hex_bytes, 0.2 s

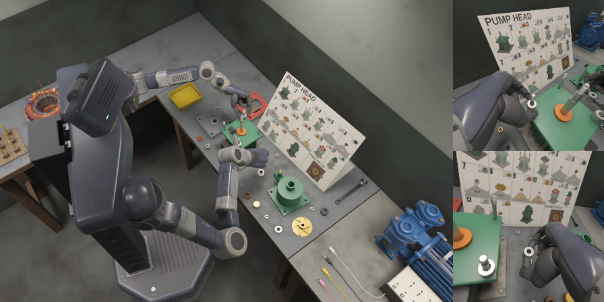R 73 1360 788, -6 94 33, 99 0 17, 7, tips 18 31 107, 18 61 109, 6 45 63, -10 42 56, -22 42 51. L 32 1312 971, 16 77 -61, -96 -1 -27, 9, tips 16 -30 125, 16 -62 126, 7 -45 62, -10 -43 56, -22 -42 51. Base. Camera 1466, -3 86 52, 100 3 0

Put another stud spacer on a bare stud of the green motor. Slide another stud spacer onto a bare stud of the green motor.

A008936D18947F6644FFF8008008008008008008008008008008008008008008008C280A713800800800D737FE8358018017C580080080782180180F81B7FE80C813800800800
